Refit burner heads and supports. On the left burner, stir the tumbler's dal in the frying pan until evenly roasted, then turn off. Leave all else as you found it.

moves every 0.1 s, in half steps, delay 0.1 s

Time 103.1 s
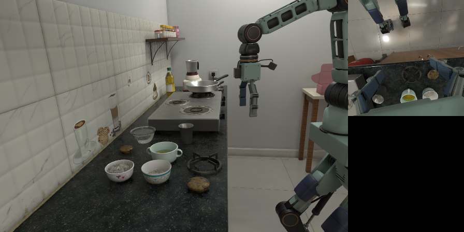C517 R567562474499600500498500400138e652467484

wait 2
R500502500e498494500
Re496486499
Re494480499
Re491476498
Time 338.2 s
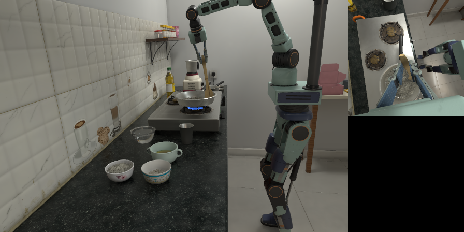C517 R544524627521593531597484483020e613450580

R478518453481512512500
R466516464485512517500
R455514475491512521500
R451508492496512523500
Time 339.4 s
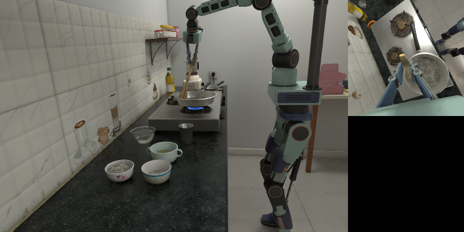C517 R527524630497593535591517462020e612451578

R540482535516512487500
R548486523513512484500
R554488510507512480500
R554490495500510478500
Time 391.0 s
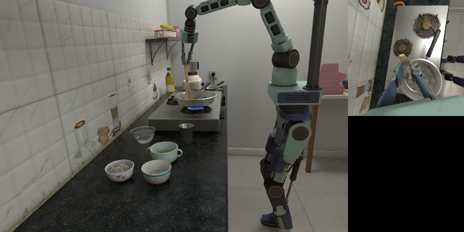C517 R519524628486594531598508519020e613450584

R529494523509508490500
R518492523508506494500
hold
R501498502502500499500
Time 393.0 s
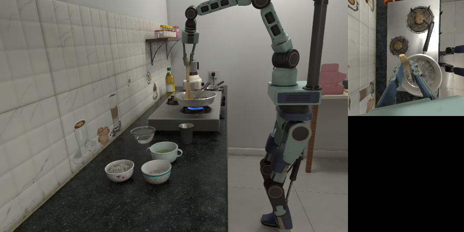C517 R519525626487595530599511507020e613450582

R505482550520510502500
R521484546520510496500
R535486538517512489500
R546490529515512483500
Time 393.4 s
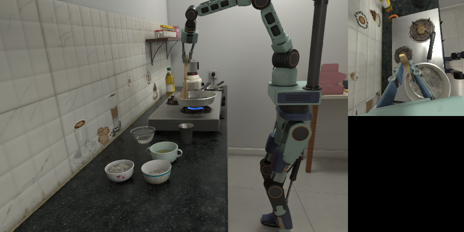C517 R520522636487589543599514501020e612451581

R553494517510512481500
R556498505504512479500
R558502494498512479500e494504492
R553504482492512480500
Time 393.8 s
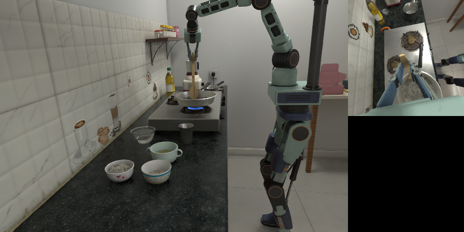C517 R531520640503587550600501493020e612451579

R545508468486512482500
R539512463483512485500
R529514456481510490500
R521516450481510495500
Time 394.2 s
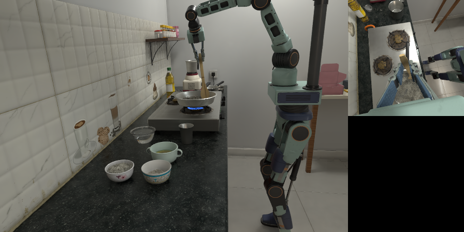C517 R541522634518589541598487485020e612451579

R508518447478512500500
R494520448479512506500
R480520452481512512500
R470518458485512515500
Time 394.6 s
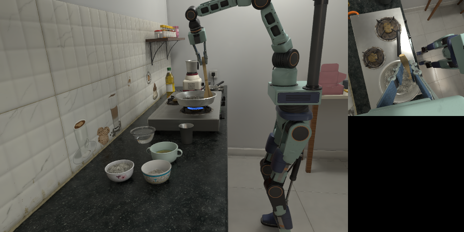C517 R543526623521594526597484479020e612451581

R460514471489512520500
R453510487494512522500e500500496
R452506500501512523500
R453500513507512523500
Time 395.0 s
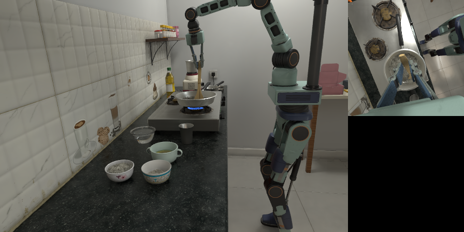C517 R535529617510598516596495471020e612451581

R461496527513510521500
R468492539516510517500
R485486547520512511500
R499482550523512504500
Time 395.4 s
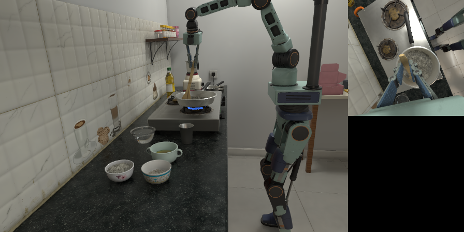C517 R527528622497597523593511464020e612451580

R513480549523512497500
R525480546521512494500e497508482
R539482538517510489500
R547484526513510484500
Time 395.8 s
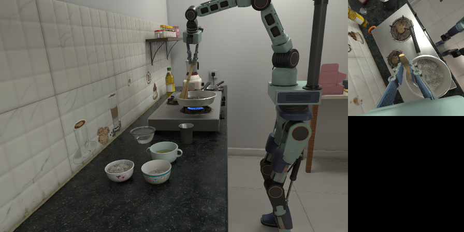C517 R529524633500592538589517458020e611452577

R554486510507512480500
R555490497502512478500
R551494481495512478500
R545500468489512483500
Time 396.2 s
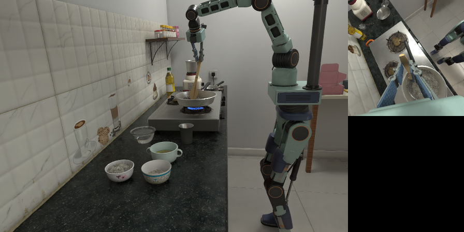C517 R540521635516589543587508452020e611452576

R536506457482510488500
R525510451479510491500
R507514449480510498500e496502500
R491518452481512506500e497502499
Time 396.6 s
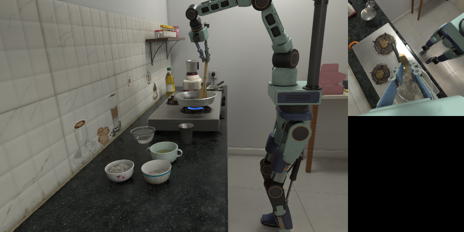C517 R548522627527591531583494445020e612452577

R473518461485512515500
R463514478493510520500
R464506506503510518500
R476498525512510513500
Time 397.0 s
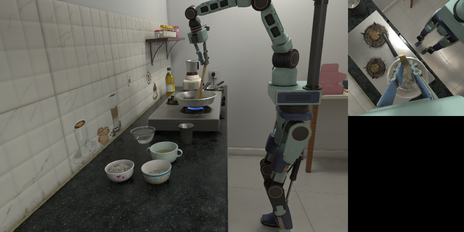C517 R543526619521596520579495439020e611452577

R506490526513510501500
R531486513509508490500
R528490504504504490500
R510496503502502495500
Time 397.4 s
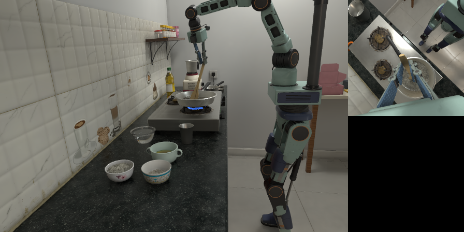C517 R544524623521594525575501434020e611452576

hold
hold
hold
hold
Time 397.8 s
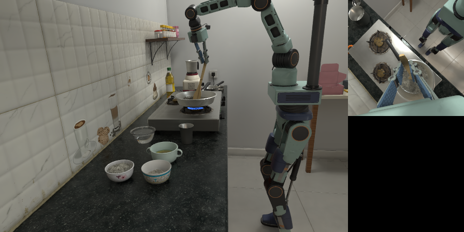C517 R545524623523594526574500433020e611453576

hold
hold
hold
hold
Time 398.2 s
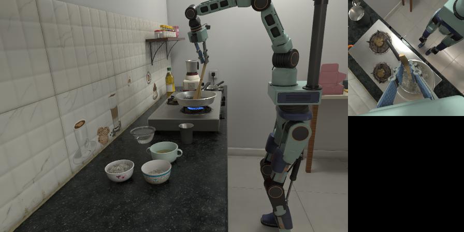C517 R545524623523594526574500433020e611453576

hold
hold
hold
hold
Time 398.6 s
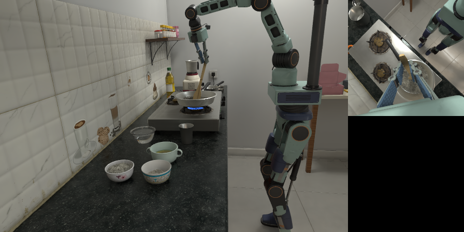C517 R545524623523594526574500433020e611453576

hold
hold
hold
hold
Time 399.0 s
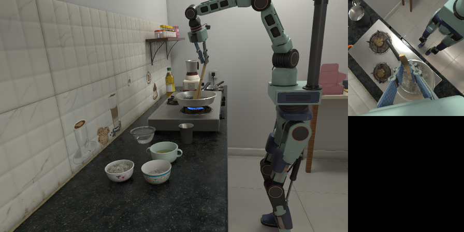C517 R545524623523594526574500433020e611453576

hold
hold
hold
hold
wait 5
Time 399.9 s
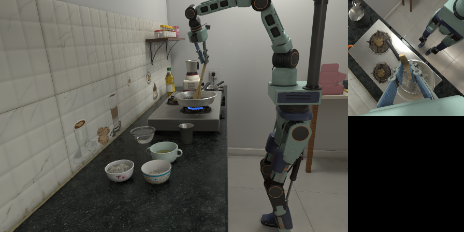C517 R545524623523594526574500433020e611453576

hold
hold
hold
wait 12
R500470500
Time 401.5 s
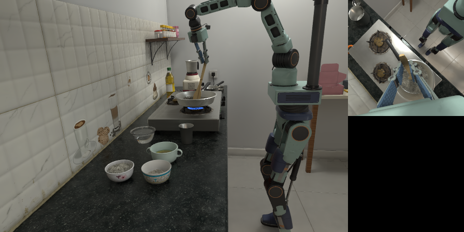C517 R545524623523594526574500433020e611453576

R500434500
R501398502e503496512
R504388509499502503500e498496516
R516424543496508510500
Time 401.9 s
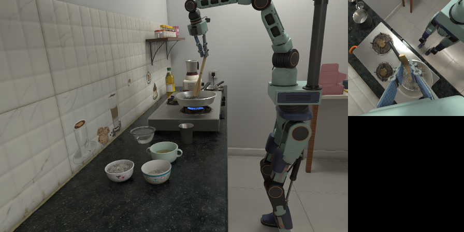C517 R545511624523594526574501433020e612451578

R529474587492516518500
R539510616490520523500
R539528622489522526500
R540536620492522527500e538478545
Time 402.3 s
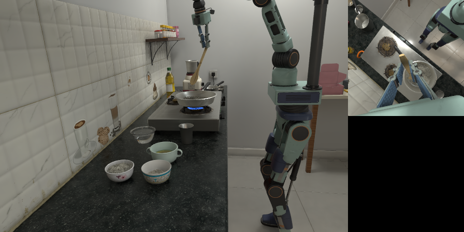C517 R550502640514597519567505426020e618447586

R540540620492522529500e529484540
R537548617492520527500e517492541
R536556615492520527500e502498542
R535566611493518525500
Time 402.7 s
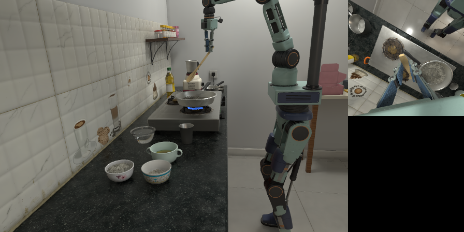C517 R559511665496599510552511415020e623443596

R532572606495518524500
R532580604495520524500
R530582600494518522500
R531586597494518522500e462530572
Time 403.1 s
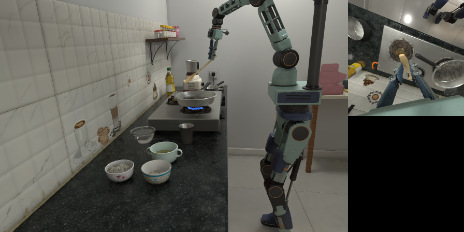C517 R566526689480598506537513408020e619445607

R530586596494518522500e464536580
R531584597494518522500e473542591
R531584602494518522500e480550603
R531580602493518525500e490556608
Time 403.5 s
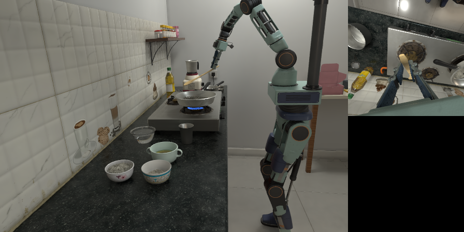C517 R573544710465594504523513403020e612453625

R532576604493518525500
R532568610493520525500
R534562616492520527500
R535554617492520527500e541586611
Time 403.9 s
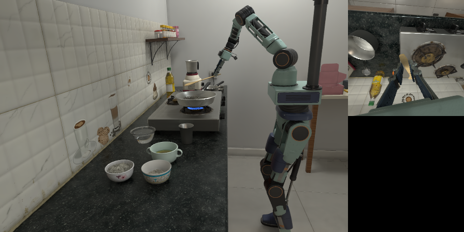C517 R580560733450586504508509401020e612467649

R536554615494522526500e546592602
R528572594494518522500e546594587
R521598572496514517500e540596572
R507622538498508512500e523590551
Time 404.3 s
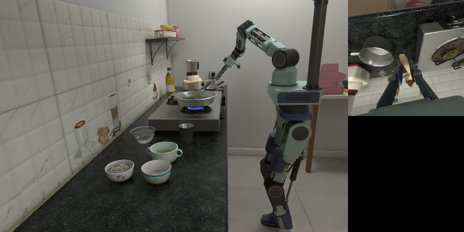C517 R588573757436577506493502400020e622487672

R498628512e507580534
R495616498e500566522
R497596497e500558515
R497576497
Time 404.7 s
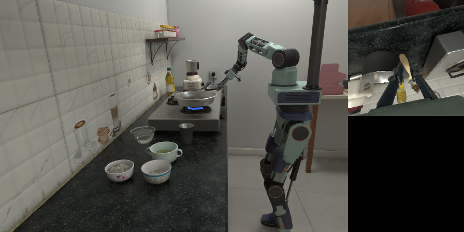C517 R589598762433573508489501401020e626504681

R497562499
R497544499
R499530498
R500514500
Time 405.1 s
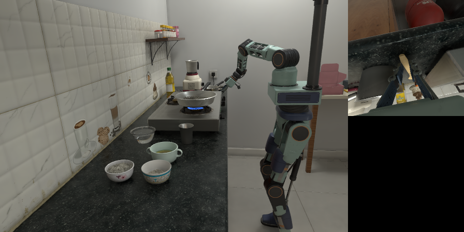C517 R589612762433573508489501401020e626514683

hold
hold
R500506500500500500514
hold
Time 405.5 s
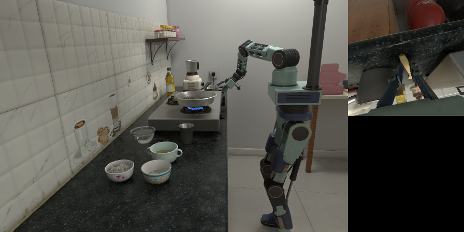C517 R589613762432573508489501401020e627515683

hold
R500506496
R501492497
R499466498
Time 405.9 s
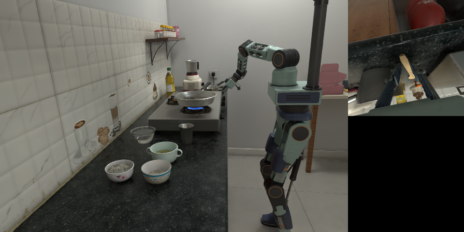C517 R589613762432573508489501401034e627514683

R498432501
R500402500
R502388499e491430478
R500384500e492434475
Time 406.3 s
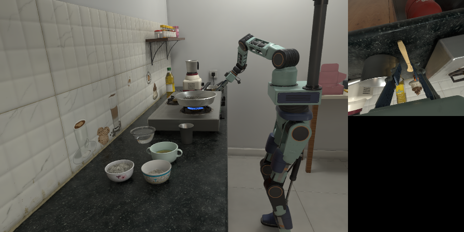C517 R589597762432573509489501401035e626505681

R498384501e496440476
R501384502
R500384500
R500388500
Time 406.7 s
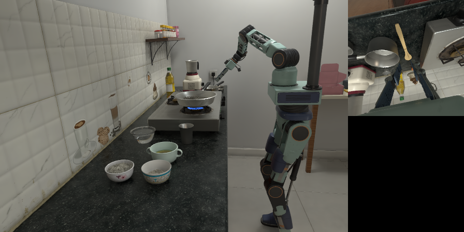C517 R589572762433573508489501401035e625491675

R500406500
R501430502
R501456502
R500482500
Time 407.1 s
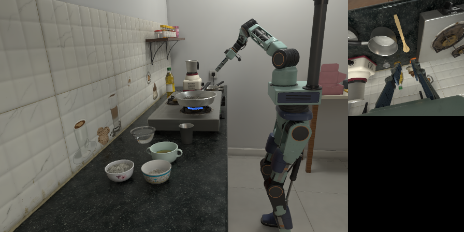C517 R589553762433574508489501401035e627482671

hold
hold
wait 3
B500501500
B500504500
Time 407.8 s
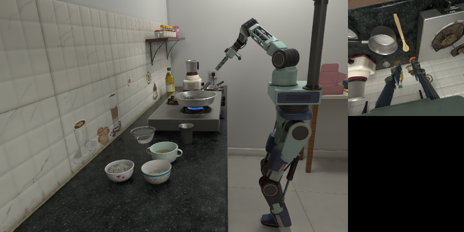C517 R589552762432573508489501401035e627481671

B500507500
B500511500
B500514500
B500516500
